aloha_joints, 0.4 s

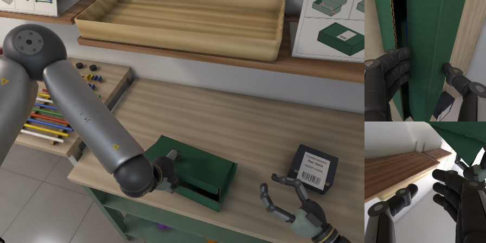R joints 58 71 -101 98 36 45 -33, 541 -214 153, 39 91 14, -85 42 -32, 23, tips 0 -21 145, 23 20 147, 0 20 147, -23 20 146. L joints 117 8 -124 130 -70 -32 31, 496 63 103, 64 1 -77, 77 1 64, 46, tips 0 35 145, 23 -29 146, 0 -29 146, -23 -31 147. Torso joints 694. Base. Camera 179 -173 763, 57 35 -75, 46 -88 -6
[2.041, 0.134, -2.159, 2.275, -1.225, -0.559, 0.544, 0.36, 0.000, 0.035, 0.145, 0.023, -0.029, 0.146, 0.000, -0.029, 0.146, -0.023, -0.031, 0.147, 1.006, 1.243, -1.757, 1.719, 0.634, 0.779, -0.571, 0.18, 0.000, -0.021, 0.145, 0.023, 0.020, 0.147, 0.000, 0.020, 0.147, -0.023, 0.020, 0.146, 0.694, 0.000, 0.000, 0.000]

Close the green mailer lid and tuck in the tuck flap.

[2.030, 0.129, -2.170, 2.271, -1.222, -0.575, 0.547, 0.25, 0.000, 0.029, 0.145, 0.023, -0.032, 0.147, 0.000, -0.031, 0.147, -0.023, -0.031, 0.146, 0.806, 1.216, -1.698, 1.745, 0.910, 0.585, -0.219, 0.19, 0.000, -0.022, 0.145, 0.023, 0.020, 0.147, 0.000, 0.019, 0.146, -0.023, 0.019, 0.146, 0.695, 0.000, 0.000, 0.000]
